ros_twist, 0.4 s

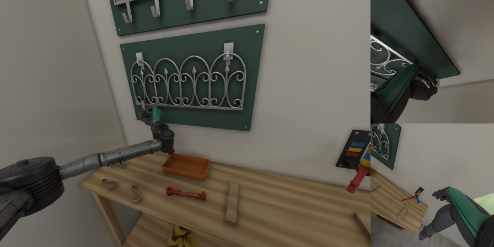R 420 -349 563, 0 0 -100, 100 0 0, 96, tips 15 -12 123, 21 106 124, 4 106 125, -13 107 122, -28 104 102. L 659 432 251, 11 99 3, -92 11 -37, 0, tips 15 -40 124, 24 -54 125, 7 -53 125, -10 -43 56, -22 -42 51. Base. Head 21 14. Camera 178 33 468, 85 34 -41, 34 -94 -7

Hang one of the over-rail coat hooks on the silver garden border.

right_twist: {linear: {x: 0.000, y: 0.000, z: 0.000}, angular: {x: 0.00, y: 0.00, z: 0.00}}
right_gripper: {position: 0.096}
right_thumb: {thumb_x: 0.000, thumb_y: 0.000, thumb_z: 0.000}
right_index: {index_x: 0.000, index_y: 0.000, index_z: 0.000}
right_middle: {middle_x: 0.000, middle_y: 0.000, middle_z: 0.000}
right_ring: {ring_x: 0.000, ring_y: 0.000, ring_z: 0.000}
right_little: {little_x: 0.000, little_y: 0.000, little_z: 0.000}
left_twist: {linear: {x: 0.030, y: -0.002, z: -0.002}, angular: {x: 0.08, y: 0.05, z: 0.00}}
left_gripper: {position: 0.000}
left_thumb: {thumb_x: 0.000, thumb_y: 0.000, thumb_z: 0.000}
left_index: {index_x: 0.000, index_y: 0.000, index_z: 0.000}
left_middle: {middle_x: 0.000, middle_y: 0.000, middle_z: 0.000}
left_ring: {ring_x: 0.000, ring_y: 0.000, ring_z: 0.000}
left_little: {little_x: 0.000, little_y: 0.000, little_z: 0.000}
cmd_vel: {linear: {x: 0.000, y: 0.000}, angular: {z: 0.000}}
head: {pan: 0.00, tilt: 0.00}
